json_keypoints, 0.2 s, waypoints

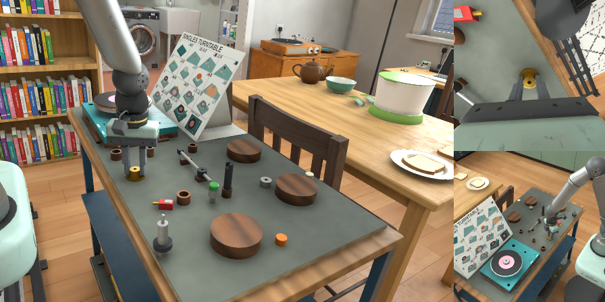R 369 88 834, 0 0 -100, -87 50 0, 25. Base. Camera 155 -609 1249, 51 74 -44, 85 -53 8
{"arm": {"points": [369.0, 87.8, 954.0, 388.6, 76.9, 834.0, 349.6, 99.2, 834.0]}, "base": [0.0, 0.0, 0.000]}

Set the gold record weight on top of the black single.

{"arm": {"points": [369.2, 88.5, 958.0, 378.0, 83.8, 838.0, 360.6, 93.7, 838.0]}, "base": [0.0, -0.1, 0.000]}
